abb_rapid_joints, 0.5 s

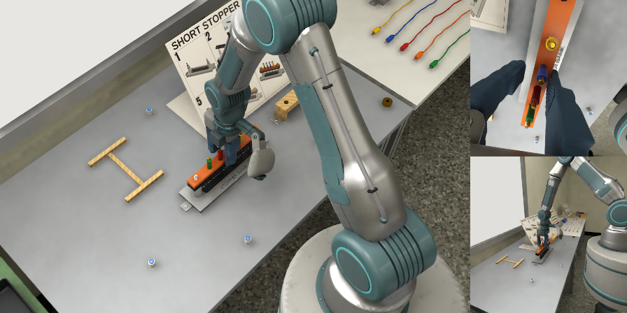R joints 7 40 119 0 21 -103, 491 -55 82, 0 0 -100, -99 -10 0, 38. Torso joints 276. Camera -98 416 1187, 43 -36 -82, -64 -77 0
MoveAbsJ [6.8,39.9,119.2,0.0,20.9,-102.8], vmax, fine, tool0;
g_MoveTo 38.2;
Set_torso [275.8];

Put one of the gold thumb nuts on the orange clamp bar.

MoveAbsJ [6.8,36.5,120.0,0.0,23.4,-102.8], vmax, fine, tool0;
